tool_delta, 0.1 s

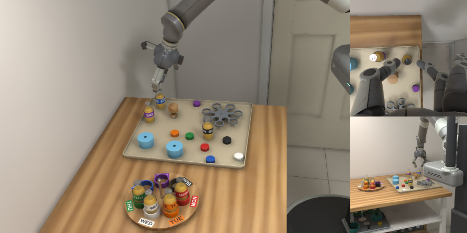R -123 742 1320, -31 94 15, 33 -4 94, 42, tips 0 -33 176, 30 119 162, 0 32 178, -30 124 157. Camera 864, -5 57 82, 100 8 0

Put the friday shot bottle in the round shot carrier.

R497500510500500500491t500505500i500506494m500495500r500500500
